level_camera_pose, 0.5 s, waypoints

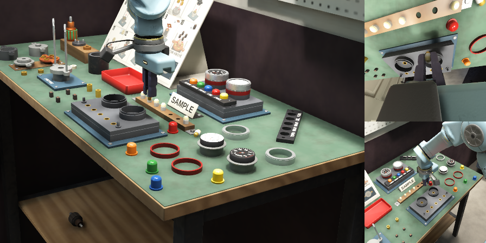R -61 415 1264, 1 100 0, 53 -1 -85, 10. Camera 496, 1 36 93, 100 -3 0
R485604566501600500553499415010

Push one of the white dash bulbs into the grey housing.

R475608558501600500553499415000
